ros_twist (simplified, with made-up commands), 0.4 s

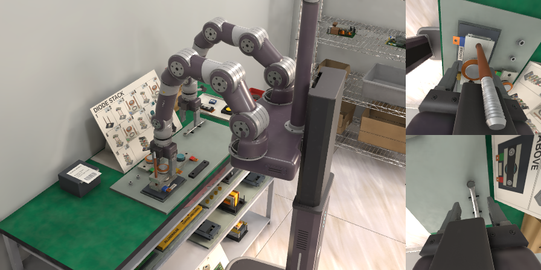R 475 -256 78, 0 0 -100, 98 -19 0, 63. L 411 128 97, 0 0 -100, 98 -17 0, 66. Base. Camera -354 1568 1324, 32 -77 -55, -92 -39 0

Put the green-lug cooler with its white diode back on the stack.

right_twist: {linear: {x: 0.000, y: 0.000, z: 0.000}, angular: {x: 0.00, y: 0.00, z: 0.00}}
right_gripper: {position: 0.063}
left_twist: {linear: {x: -0.001, y: 0.001, z: 0.073}, angular: {x: 0.00, y: 0.00, z: 0.00}}
left_gripper: {position: 0.066}
cmd_vel: {linear: {x: 0.000, y: 0.000}, angular: {z: 0.000}}
